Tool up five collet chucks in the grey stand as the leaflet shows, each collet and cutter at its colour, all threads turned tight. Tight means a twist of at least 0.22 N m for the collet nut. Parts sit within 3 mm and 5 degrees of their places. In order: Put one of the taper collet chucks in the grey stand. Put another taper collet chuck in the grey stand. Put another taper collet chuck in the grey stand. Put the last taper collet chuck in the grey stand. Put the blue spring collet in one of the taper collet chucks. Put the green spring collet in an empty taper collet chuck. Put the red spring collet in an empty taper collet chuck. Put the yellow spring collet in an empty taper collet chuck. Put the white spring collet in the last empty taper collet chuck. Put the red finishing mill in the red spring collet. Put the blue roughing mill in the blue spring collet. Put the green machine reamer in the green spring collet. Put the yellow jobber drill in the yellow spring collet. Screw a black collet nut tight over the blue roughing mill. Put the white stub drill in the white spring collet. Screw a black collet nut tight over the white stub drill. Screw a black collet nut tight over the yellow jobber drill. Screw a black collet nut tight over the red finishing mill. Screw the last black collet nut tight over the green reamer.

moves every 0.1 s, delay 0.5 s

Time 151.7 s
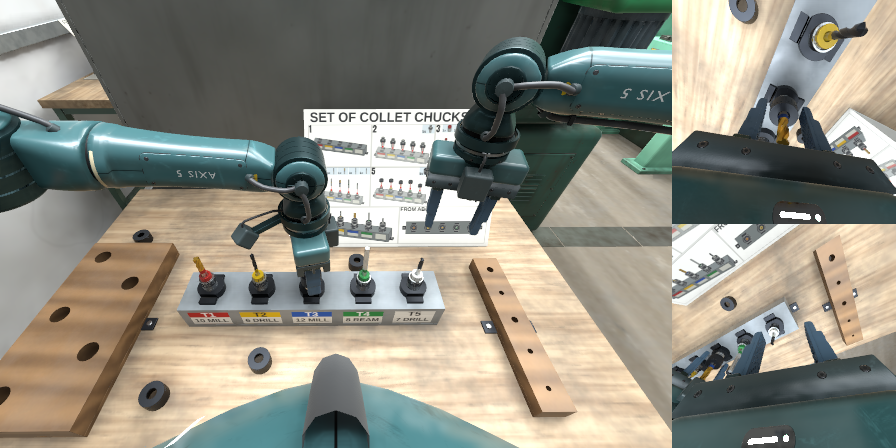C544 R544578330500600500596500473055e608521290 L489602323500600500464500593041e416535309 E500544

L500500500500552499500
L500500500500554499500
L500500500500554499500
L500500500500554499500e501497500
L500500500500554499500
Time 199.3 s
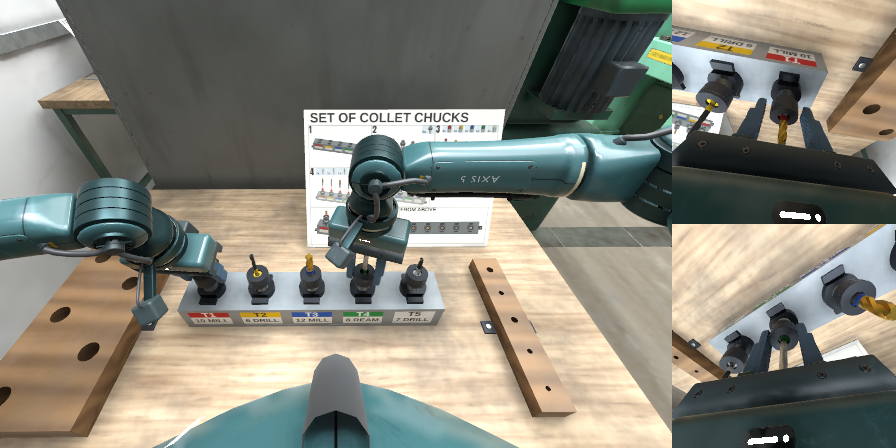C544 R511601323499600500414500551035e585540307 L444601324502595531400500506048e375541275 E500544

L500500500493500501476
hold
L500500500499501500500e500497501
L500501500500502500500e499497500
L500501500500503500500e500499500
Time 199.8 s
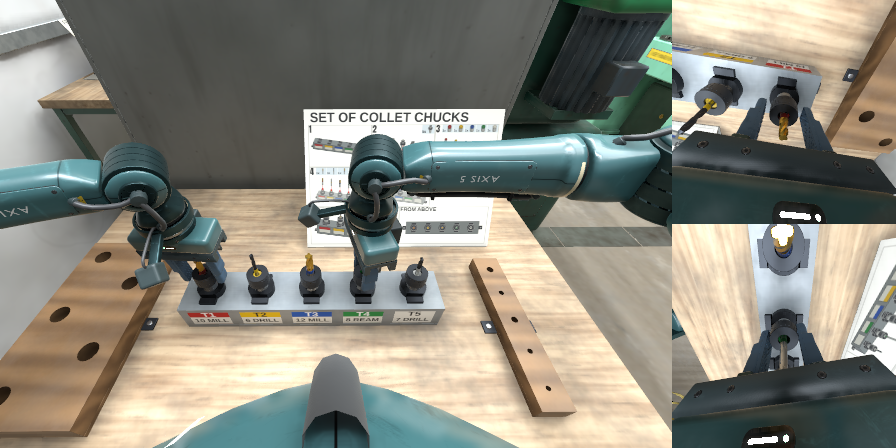C544 R511601323499600500492500600041e585540307 L444601323500600505400500506048e380540282 E500544

L500501500500505500500
L500501500500509500500
L500501500500525500500
L500501500500539500500
L500501500500529500500
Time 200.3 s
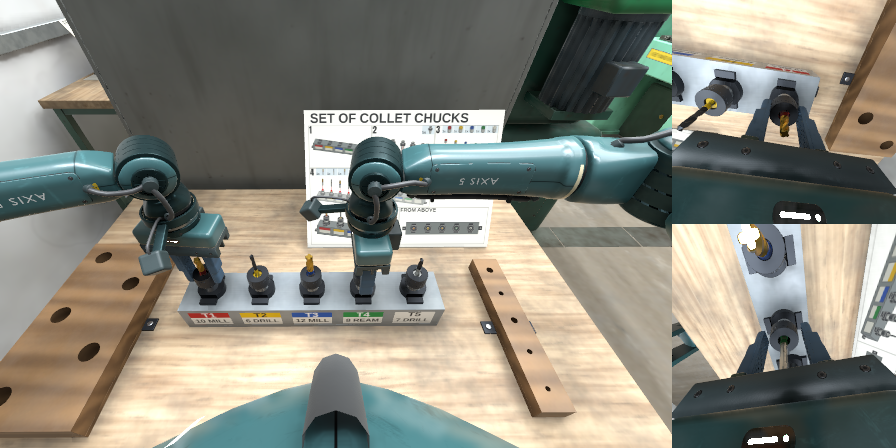C544 R511602323499600500496500600046e585541307 L444601323500600500400500508035e380540283 E500544

hold
hold
hold
R500500500500477499500 L500501500500522500500
R500500500500454499500 L500501500499543500500e500498501
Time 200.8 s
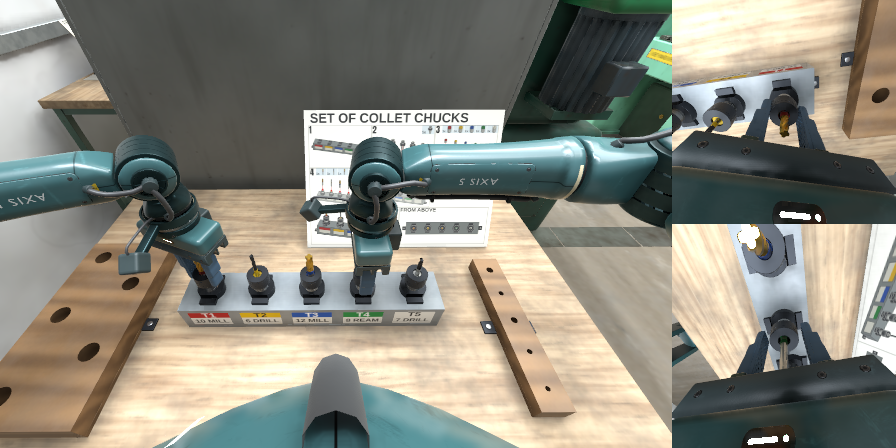C544 R511602323499600500496500600046e585540307 L444601323500600500412499548035e380540283 E500544

R500500500500446500500 L500501500499550500500
R500500500500445500500 L500501500500551500500
R500500500499445500500 L500501500500552500500
R500500501499445500500e500500501 L500501500499552500500e500498500
R500500501500445500500 L500501500499551500500
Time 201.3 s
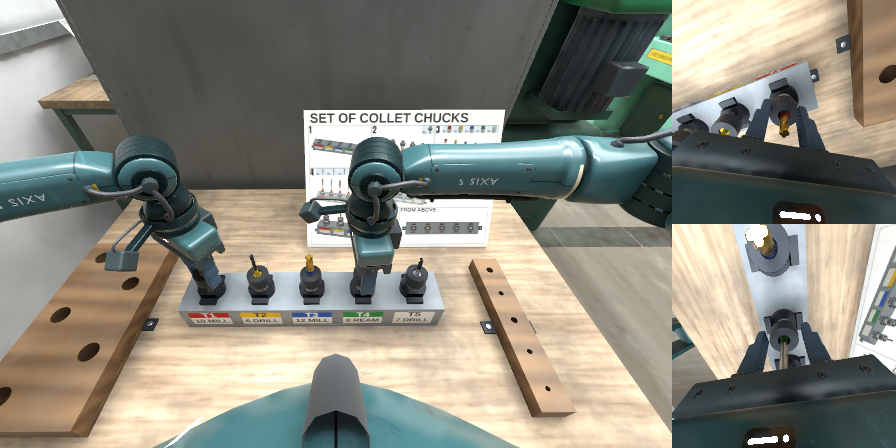C544 R511602323500600500472500596046e584540307 L444601323500600500427499569035e380540283 E500544

R500500500500445500500 L500501500500551500500
R500500500500445500500 L500501500500551500500
R500500500500445500500 L500501500499552500500
R500500500500445500500 L500501500499552500500e501498500
R500500500499445500500 L500501500500551500500
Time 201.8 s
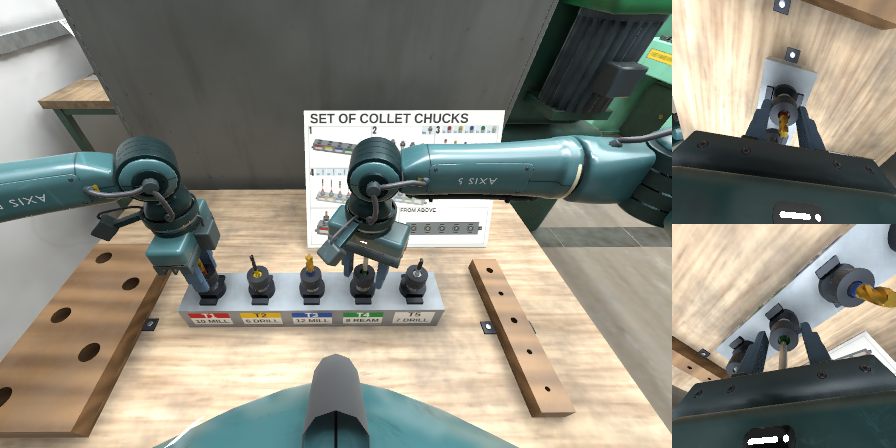C544 R511601323500600499403500525046e584540307 L444601323500600500516500599035e380539283 E500544

R500500500499445500500 L500501500500551500500
R500500500500445500500 L500501500499551500500
R500500500500445500500e501500501 L500501500499551500500e501497501
R500500500499445500500 L500501500500551500500
R500500500499445500500 L500501500500552500500
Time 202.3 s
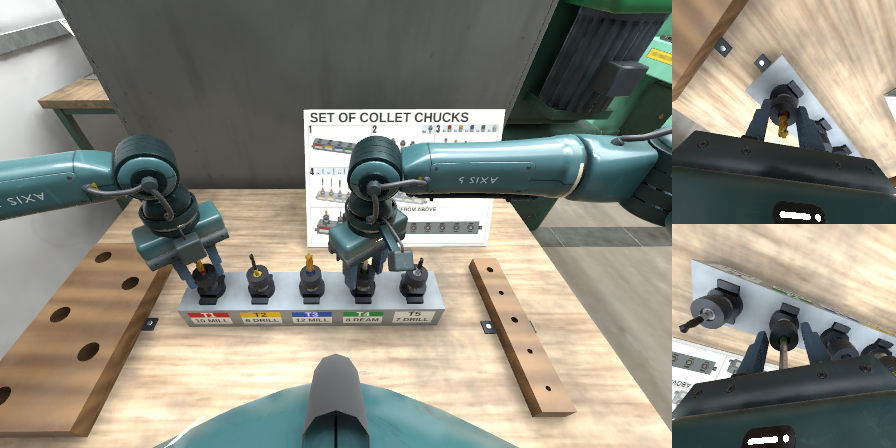C544 R511601323500600500429500429046e584540307 L444601323500600500590500543035e380539283 E500544

R500500501500445500500 L500501500500548500511
R500500500500445500500 L500501500500529500500
R500500500500444500500e499497500 L500500500500511500500
R500500500500445500500
R500500500499445500500 L500499500500496500500
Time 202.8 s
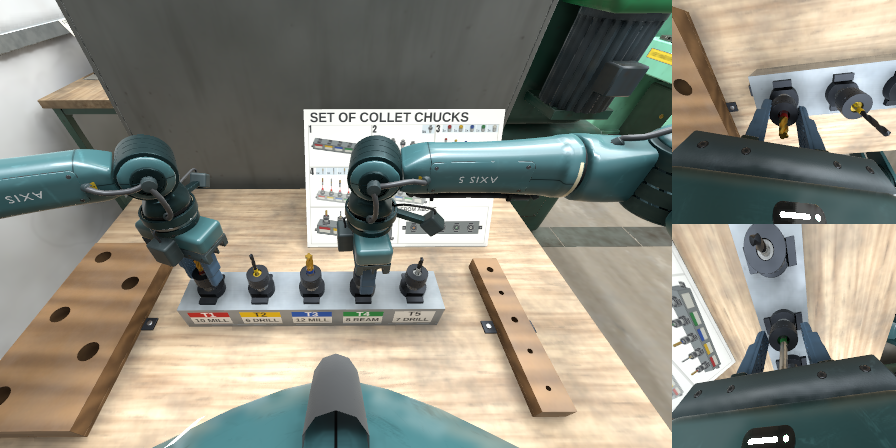C544 R511601323500600499536499407046e584540307 L444601323500600500581500441035e380539283 E500544

R500499500499445500500 L500500500500476500500
R500499500500445500500 L500501501500456500500e500498500
R500500500500445500500 L500500500500447500500
R500501500500445500500 L500499500500445500500
R500500500500445500500 L500500500500445500500
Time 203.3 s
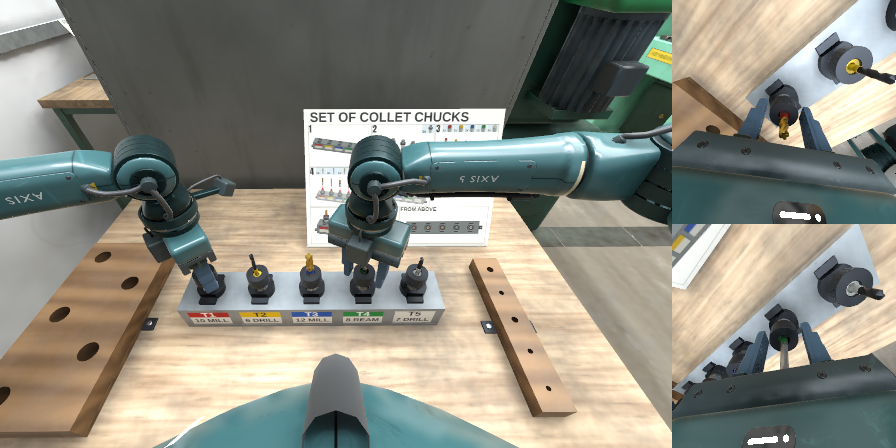C544 R511601323500600500597500474046e584539307 L444601323500600500563500422046e380539283 E500544

R500499500500448500478 L500501500500444500500
R500500500500469500500e500500501 L500500500500444500500e501498501
L500500500500445500500
R500501500500502500500 L500500500500445500500
R500501500500510500500 L500500500500445500500
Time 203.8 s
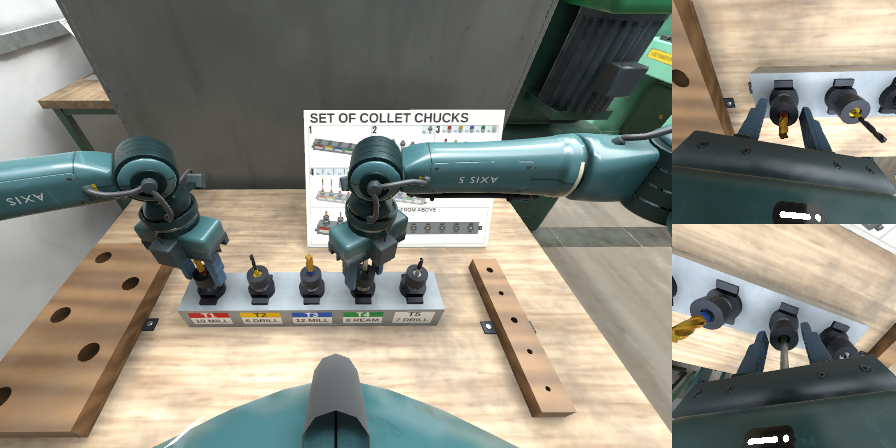C544 R511601323500600500571500570046e584540307 L444601323500600500600500497046e380540283 E500544

R500501500500527500500e500501501 L500500500500445500500e501499501
R500501500500545500500 L500500500500445500500
R500501500500553500500e500498500 L500500500500445500500
R500501500500555500500 L500500500500445500500
R500501500500555500500 L500500500500445500500
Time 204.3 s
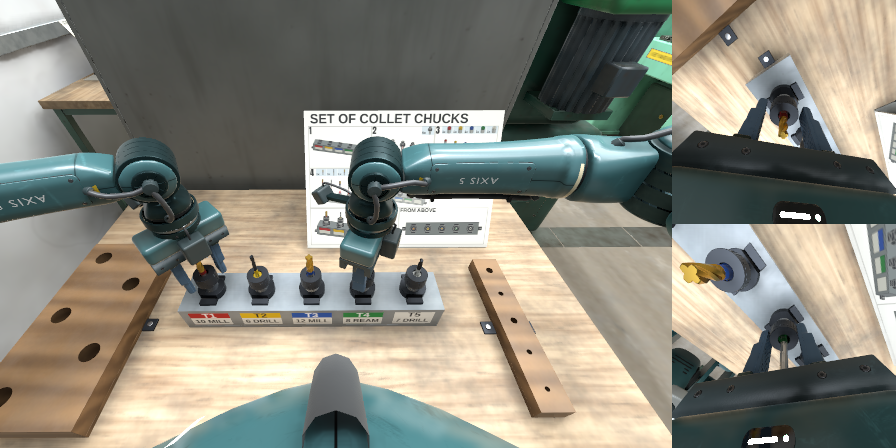C544 R511601323500600500543500590035e585540307 L444602323500600500553500585046e380540283 E500544

R500501500500554500500 L500500500500445500500
R500501500500555500500 L500500500500444500500e500499501
R500501500500555500500e500498500 L500500500500445500500e500498501
R500501500500555500500 L500500501500445500500
R500501500500554500500 L500500500500445500500
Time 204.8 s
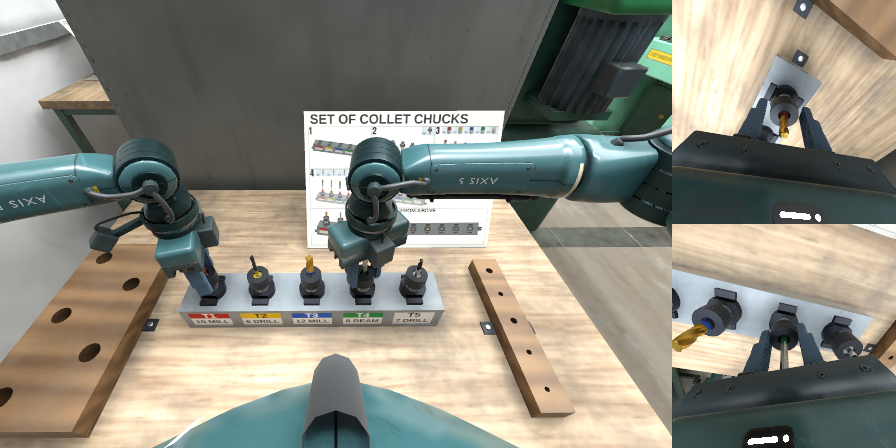C544 R511602323500600500597500525035e584540307 L444602323500600500454500589046e380541283 E500544

R501501500500554500500 L500500500499445501500
R501501500500554500500 L500500500499445501500e500499502
R500501500500555500500 L500500500500445500500
R500501500500555499500e499498500 L500500500501444500500
R500501500500555499500 L500500500500444500500e500500500
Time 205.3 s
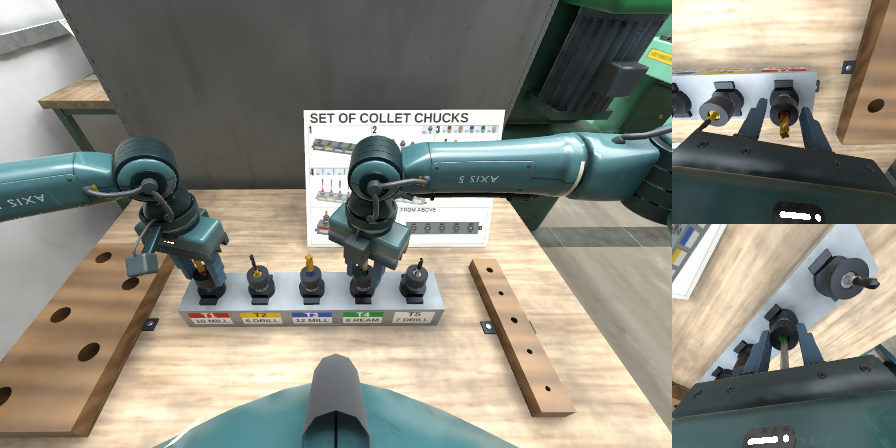C544 R511601323500600499571500429035e584540307 L444602323500600500400500504046e380541283 E500544

R500501500501555500500 L500500500500445500500
R500501500501554500500 L500500501500445500500
R500501500500554500500 L500501500500449500478e500499501
R500501500500554500500 L500500500500469500500
R500501500500555499500 L500500500500491500500
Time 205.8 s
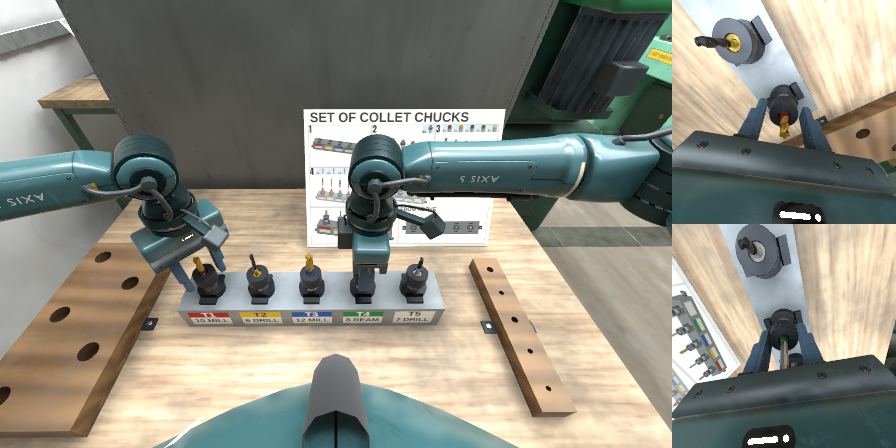C544 R511601323500600499476499403035e584539307 L444601323500600500447500415046e380540283 E500544

R500501500500555499500 L500500500499503500500
R500501500500554500500e500499501 L500500500499510500500
R500501500500554500500 L500500500500527500500
R500501500500555499500 L500500500500545500500
R500501500500555499500 L500500500500553500500
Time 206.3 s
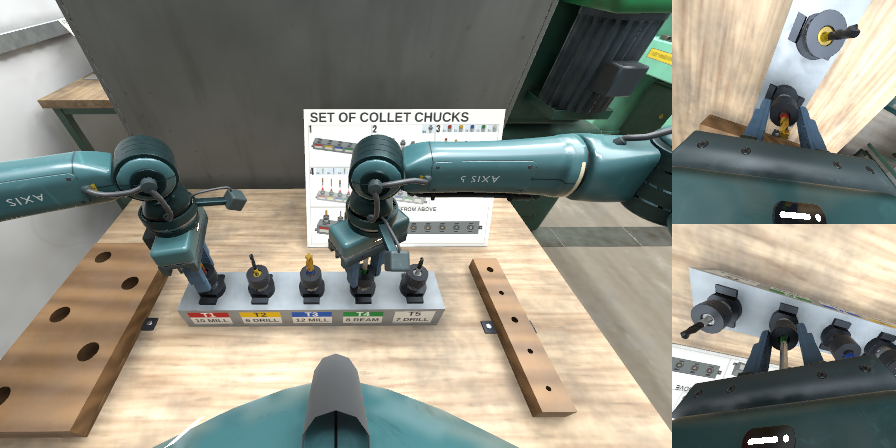C544 R511601323499600499405499470035e585540307 L444601323500600501523501403035e380540283 E500544

R500501500500554500500e499499501 L500500500500554500500
R500501500500554500500 L500500500500554500500
R500501500500551500511 L500500500500555500500e501498502
R500501500500532499500 L500500500500555500500
L500500500500551500500
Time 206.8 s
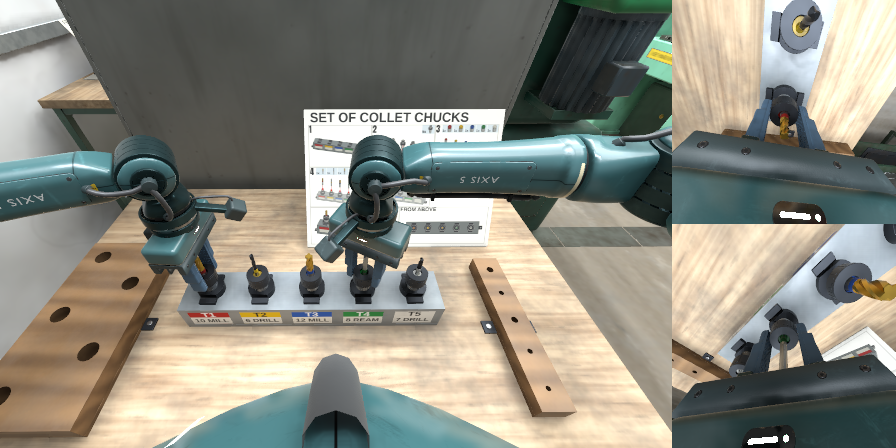C544 R511601323500600500426500567035e585540307 L444601323500600500474500404035e380541283 E500544

R500499500500502500500 L500500500500531500500
L500500500500511500500
L500500500500502500500
hold
R500500500500496500500 L500500500500504500500
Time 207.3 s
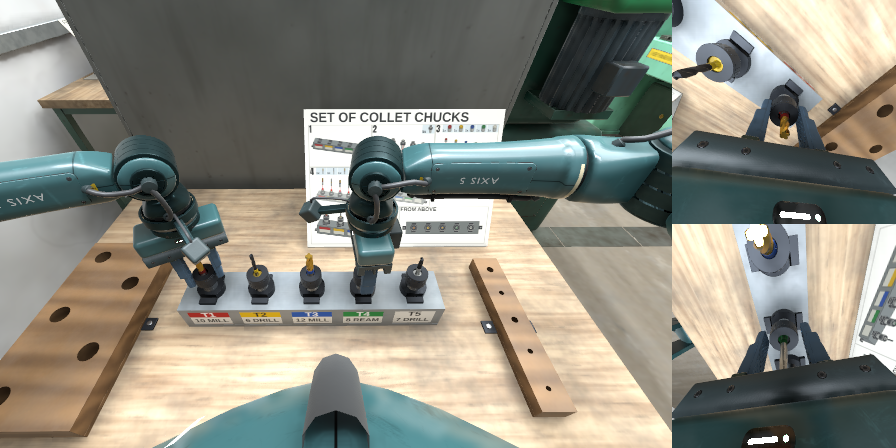C544 R511601323500600500496500600046e584540307 L444601323500600500404500472035e380540283 E500544

R500500500500476500500 L500500500500523500500e500497501
R500500500500456500500 L500500500500543500500
R500501500500447500500 L500500500500552500500
R500501500500445500500 L500500500500554500500
R500500500500445500500 L500500500500555500500
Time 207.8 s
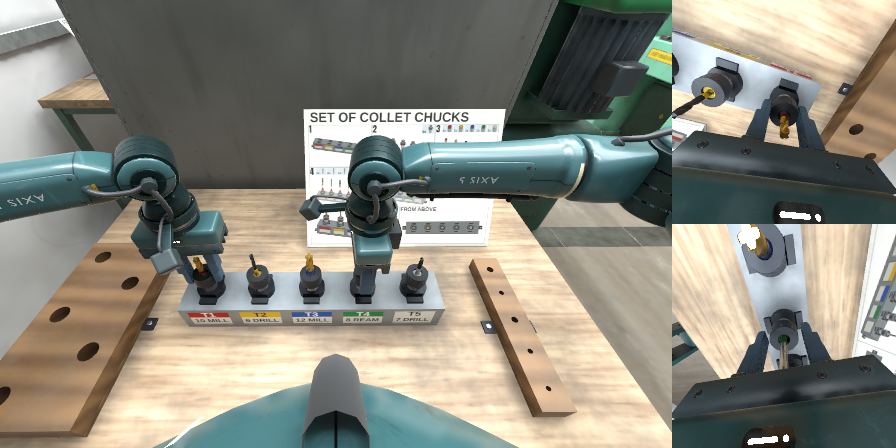C544 R511601323500600500495500600046e584540307 L444601323500600500400500491035e380540283 E500544

R500500500500445500500 L500500500500554500500e500497501
R500500500500445500500 L500500500500554500500
R500500500500445499500 L500500500500555500500
R500500500500445499500 L500500500500555500500
R500500500499444500500 L500500500500555500500
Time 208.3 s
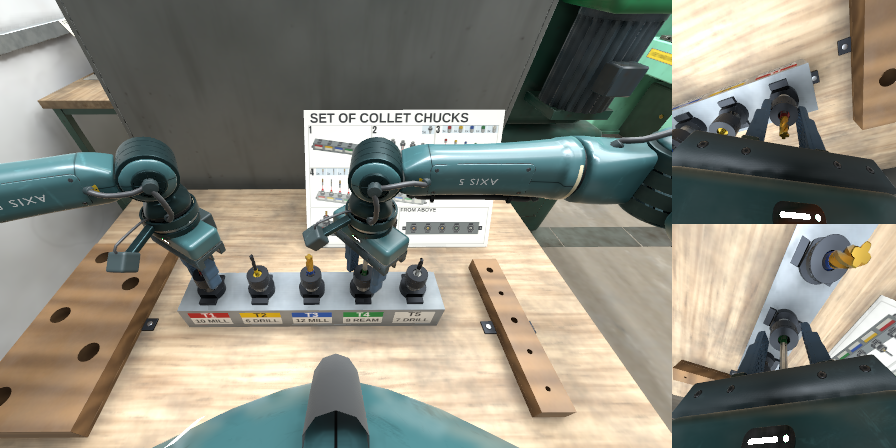C544 R511602323500600500421500562046e585540307 L444602323500600500427500569035e380541283 E500544

R500500500499445500500e501501501 L500500500500554500500e500497500
R500500500500445500500 L500500500500554500500
R500499500500445500500 L500500500499554500500
R500499501500445500500 L500500500499554500500
R500500500500445500500e500498500 L500500500500555500500
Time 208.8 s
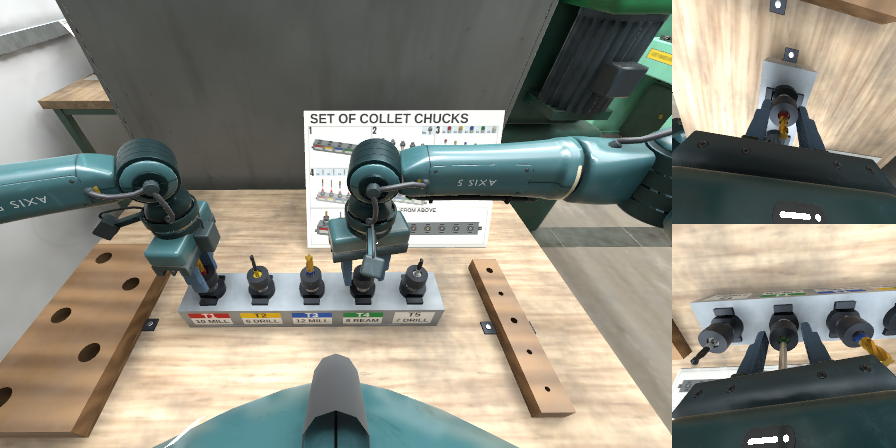C544 R511602323500600500407500463046e584541307 L444602323500600500522500598035e380541283 E500544

R500501500499445500500 L500500500500555499500
R500500500499445500500 L500500500500554500500
R500500500500446500500e500501501 L501500500500554500500e501497501
R501500500500445500500 L501500500499554500500
R501500500499445500500 L500500500499551500511
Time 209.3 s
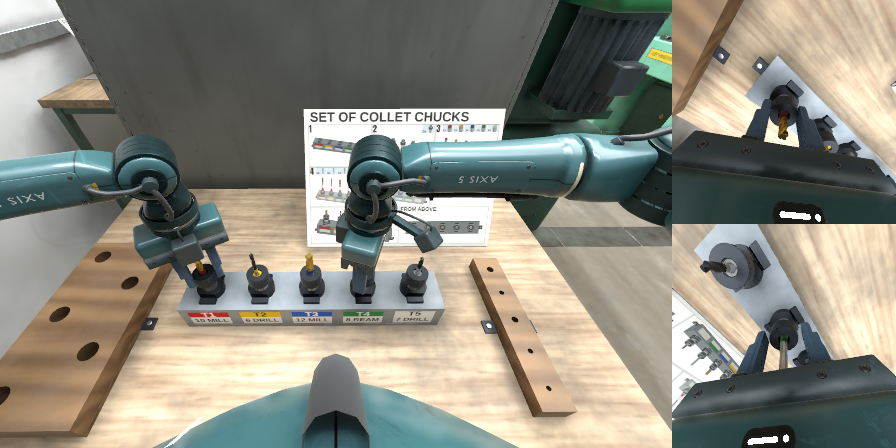C544 R511601323500600500486500401046e584540307 L444601323499600500595500532035e380539283 E500544

R500500500499445500500e500498500 L500500500500532500500
R500500500500445500500 L500500500500511500500
R500500500500445500500
R500500500500445500500 L500500500500496500500
R500500500500445500500 L500500500500476500500
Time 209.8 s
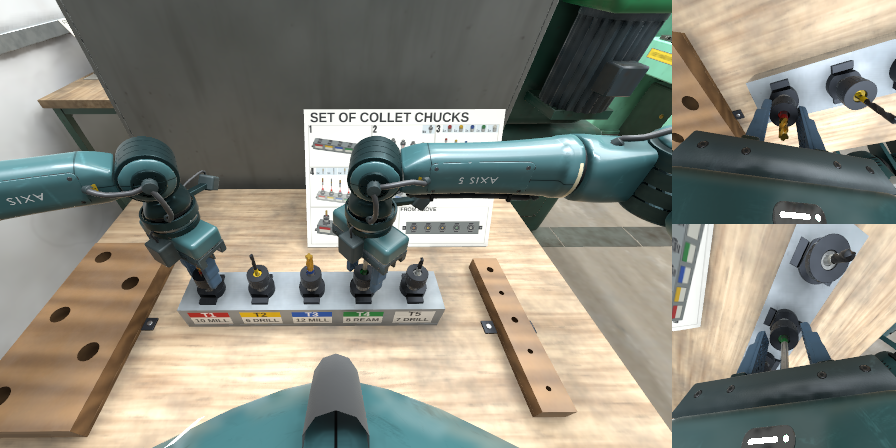C544 R511601323500600500578500438046e585540307 L444602323499600500577500436035e381539283 E500544

R500500500500445500500 L500500500500456500500
R500500500499445500500 L500500500500447500500e501499500
R500500500499449500478 L500500500500445500500
R500500500500469500500 L500500500500444500500
L500500500500444500500
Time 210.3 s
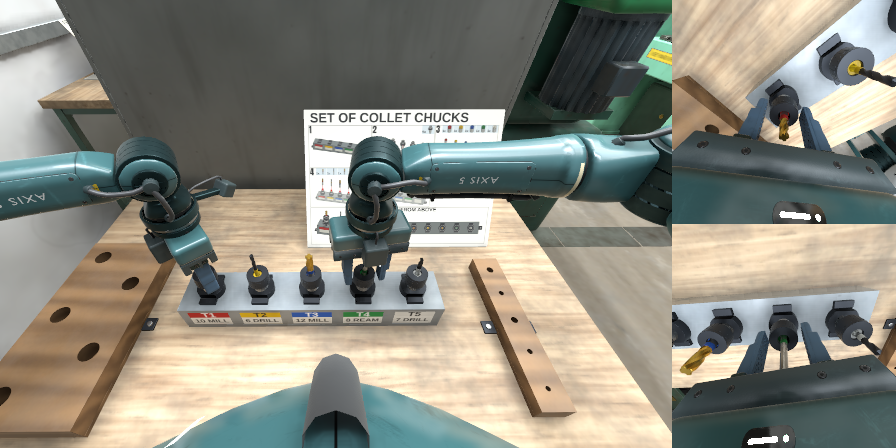C544 R511601323500600500593500537046e585540307 L444602323500600500568500427046e380539283 E500544

R500500500500502500500e500500501 L500500500500445501500e500498501
R500500500500510500500e499496500 L500500500500445501500
R500500500500528500500 L500500500500445500500
R500500500500545499500 L500500500500445500500
R500500500500552500500 L500500500500445500500
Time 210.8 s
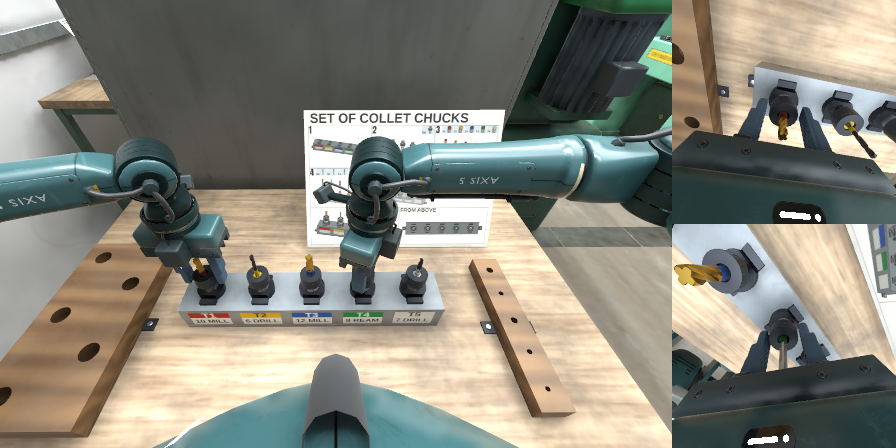C544 R511602323500600499539501592035e585540307 L444602323500600500598500519046e380540283 E500544

R500500501501554500500 L500500500500445500500e499499500
R500500501500555500500 L500500500500445500500
R500500501500554500500 L500500500500445500500
R500500501501554499500 L500501500500445501500e500500501
R500500501501555499500 L500500500500445501500
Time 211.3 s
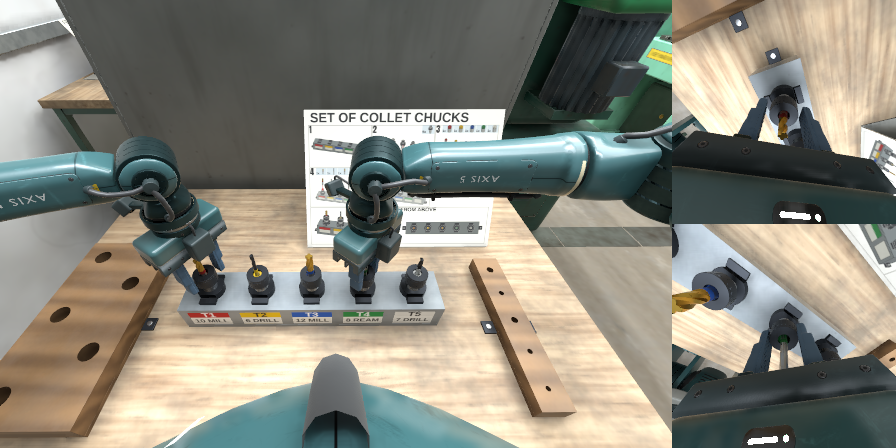C544 R511601323500600499578501562035e585539307 L444602323500600500533500594046e380540283 E500544

R501500501501555500500 L500500501500445500500
R501500501501555500500e500498499 L500500500500445500500e499500500
R501500500500554500500 L500500500500445501500
R500500500500554500500 L500500500500445501500
R500500500500554499500 L500500500500445500500
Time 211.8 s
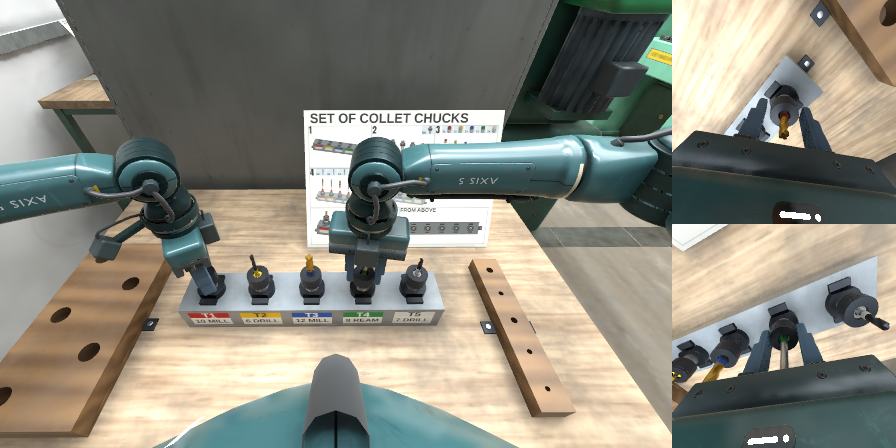C544 R511602323500600499594500465035e584540307 L444602323500600500435500576046e381540283 E500544

R500500500500555499500 L500500500500444500500e499499500
R501500500500555500500e500499500 L500500500500445500500
R501500500500555500500 L500500500500445501500
R500500500500555500500 L500500500500445501500
R500500500500554499500 L500500500500445500500
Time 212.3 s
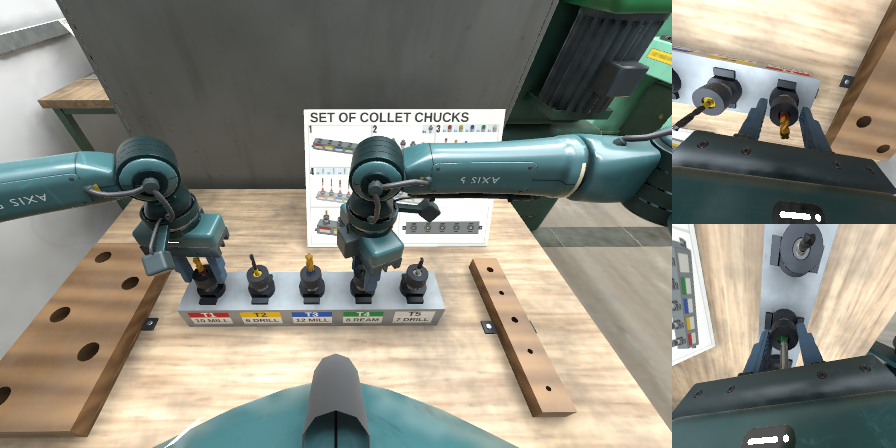C544 R511601323500600500519500402035e584540307 L444602323500600500401500483046e380541283 E500544

R500500500500554500500e499498500 L501500500500445500500e499499500
R500500500500555500500 L500500500500449500479
R500500500500554500500 L500500500500469500500
R500500500500554500500
R500500500500555500500 L500500500500502500500
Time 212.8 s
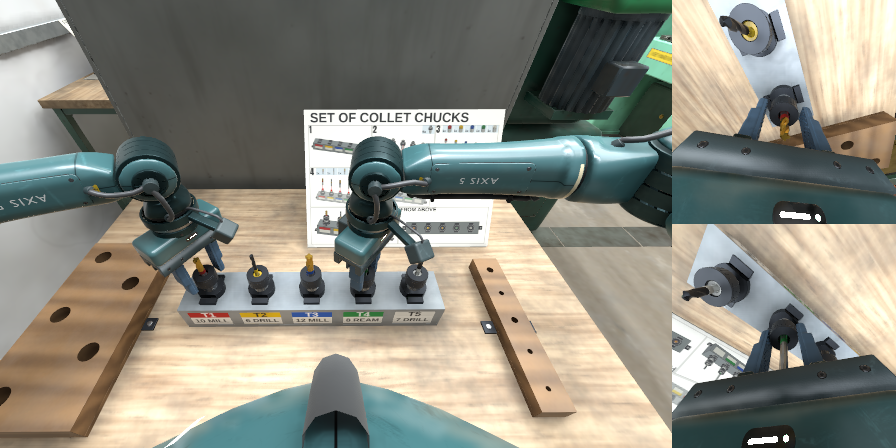C544 R511602323500600500425500434035e584541307 L444602323500600500465500406046e380541283 E500544

R500500500500555500500e499498501 L500500500500510500500
R500500500500554500500 L500500500500528500500
R500500500501555500500 L500500500500545500500
R500500500500555499500 L500500500500553500500e500497502
R500500500500550500511 L500500500500554500500
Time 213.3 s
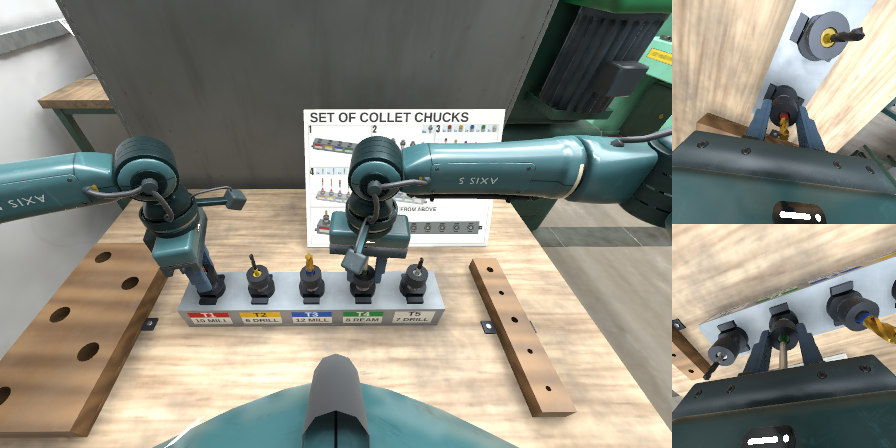C544 R511602323500600499405500530035e585541307 L444602323500600500523500403035e380541283 E500544

R500500500500532500500 L500500500500555500500
L500500501500550500500
L500500501500531500500
L500500501500511500500
hold
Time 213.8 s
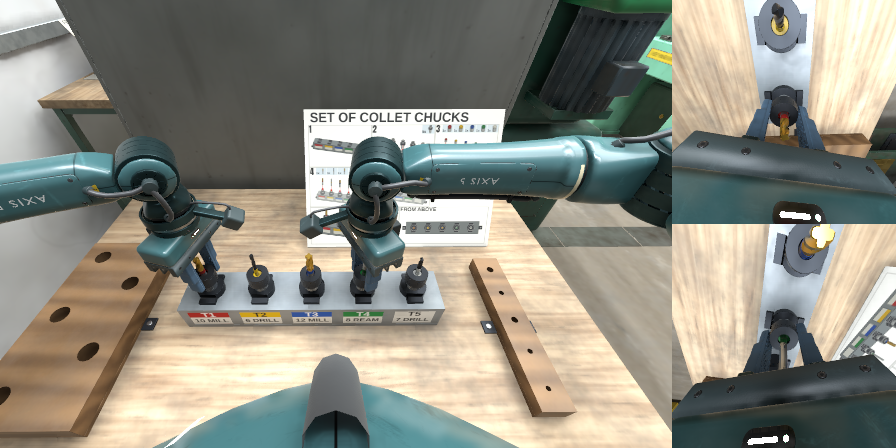C544 R511602323500600499476501597036e585541307 L444602323500600500455500411034e380540283 E500544

hold
R499500500500478500500 L500500501500523500500
R499500500500456500500 L500500501500546500500e500498501
R500500500500448500500 L500500501500554499500
R501501500500447500500 L500500501501554499500
